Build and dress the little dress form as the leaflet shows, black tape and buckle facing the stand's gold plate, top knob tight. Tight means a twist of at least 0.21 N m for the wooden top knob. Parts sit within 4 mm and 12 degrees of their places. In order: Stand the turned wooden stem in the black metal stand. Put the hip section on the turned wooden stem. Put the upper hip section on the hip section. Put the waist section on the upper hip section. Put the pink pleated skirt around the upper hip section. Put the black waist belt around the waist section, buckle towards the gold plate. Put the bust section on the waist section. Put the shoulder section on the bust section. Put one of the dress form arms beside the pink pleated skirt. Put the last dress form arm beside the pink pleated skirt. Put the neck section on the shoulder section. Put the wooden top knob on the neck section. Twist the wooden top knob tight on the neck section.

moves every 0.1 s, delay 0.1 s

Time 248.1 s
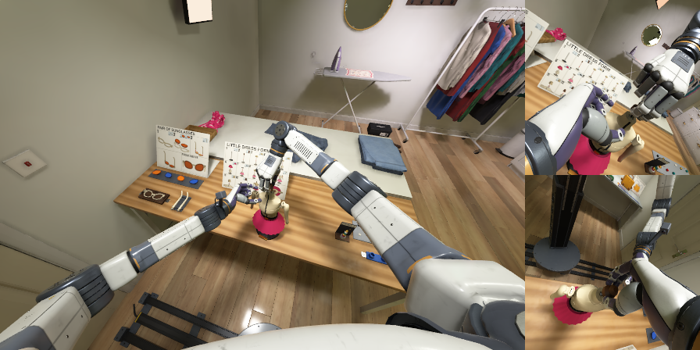C546 R506635365500600500438500422020t516528624i524563625m506565625r490543556l478542551e560589319 L494643363591534521523500403033t515486624i515420625m506457574r490460566l479461559e401613269 E492546

R501509500 L524509506
R500509499 L510504503
R499507499
R499504500
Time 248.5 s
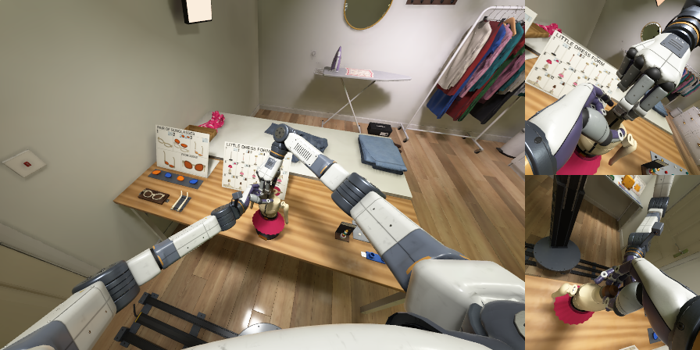C546 R506638365500600499438500422020t516528624i524563625m506565625r490543556l478542551e558590318 L504647365591534521523500403033t515486624i515420625m506457574r490460566l479461559e410617272 E492546

R500501500501500500500t503524492i497487496m500488495
Rt503527490i497486495m500486495
Rt503530488i497484494m500485494 Lt500495500i500505500
Rt503532487m499484493
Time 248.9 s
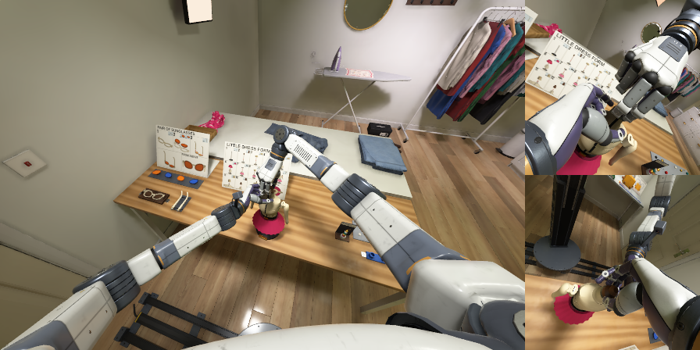C546 R506639365500600500438500422020t516528624i524562625m506564625r490543556l478542551e559590318 L504647365591534522523500403033t515486624i515420625m506457574r490460566l479461559e410617272 E492546

Lt500495500i500505500
Lt500496500i500504500
Lt500497500i500504500
Lt500497500i500504500
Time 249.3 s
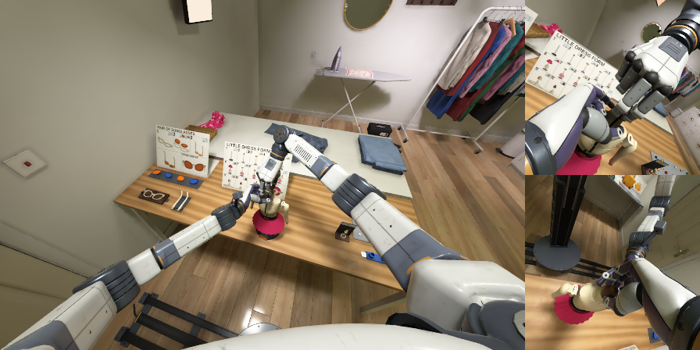C546 R506639365500600500438500422020t515528624i524562625m505564625r490543556l478542551e559590318 L504647365591534522523500403025t515481624i515426625m506457574r490460566l479461559e410617272 E492546

Lt500496500i500504500
Lt499500500i500499500
Lt500489498i501511498m500500499r500499499l500500499
Lt502477493i503524493m500500497r500500497l500500497
Lt503467489i504532488l501500497
Lm500500497r500500497
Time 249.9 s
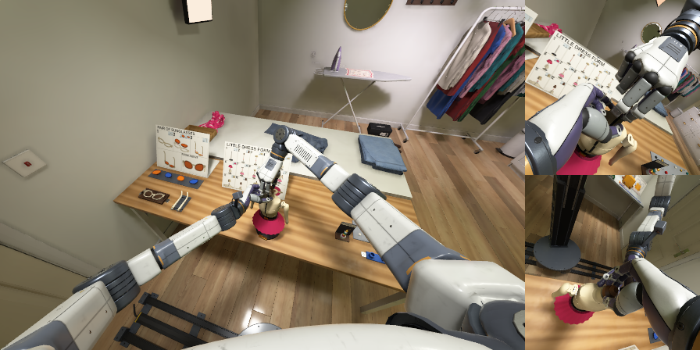C546 R506639365500600500438500422020t515528624i524562625m505564625r490543556l478542551e559590318 L504647365591534522523500403019t515477624i515430625m506457572r490460564l478461557e410617272 E492546

Lt503467489i506532488m500500497r500500497l501499498
Lt503467488m500500497r500500497l501499498
Lm500500497r500500497l500500498
Lm500500497r500500497l500500498
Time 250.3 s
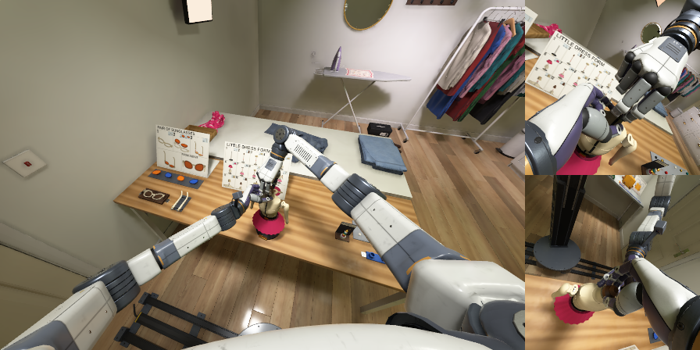C546 R506639365500600500438500422020t515528624i524562625m505564625r490543556l478542551e559590318 L504646365591534522523500403018t515476624i514430625m506457568r490460560l479460555e410617272 E492546

L500501500
Lm500500497r500499498l500499498
Rt503531487i497483493
R499501501500504500500
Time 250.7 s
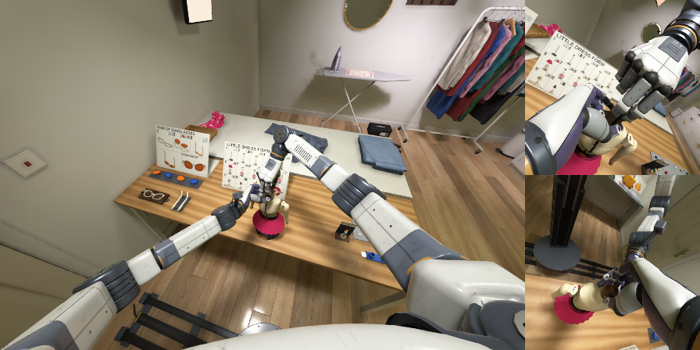C546 R506639365500600500438500422020t515528624i524562625m505564625r490543556l478542551e559590318 L504647365591534522523500403018t515476624i515430625m506456565r490460558l479459552e410617272 E492546

R499501501500520500500 Lm500499498r499499499l500499499
R499501501500539500500e536520483
R500501501500550500500
R500501501500554500500 Lm500499500r500498499
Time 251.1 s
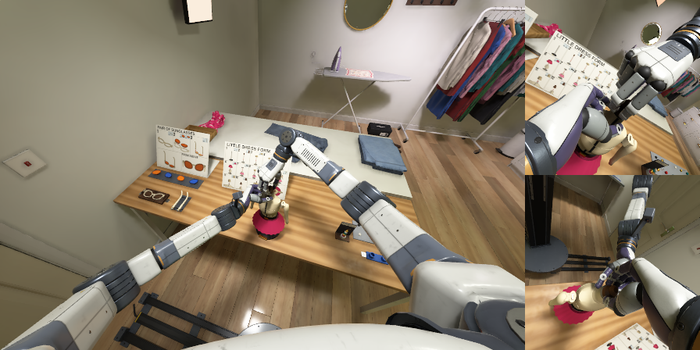C546 R506639365501600500415501447019t515528624i524562625m505564625r490543556l478542551e566594316 L504647365591534522523500403019t515476624i515430625m506456563r490459557l478458551e410617272 E492546

R500501501501554501500
R500502501501553501500
R501502501500553500500
R501501501500553500500
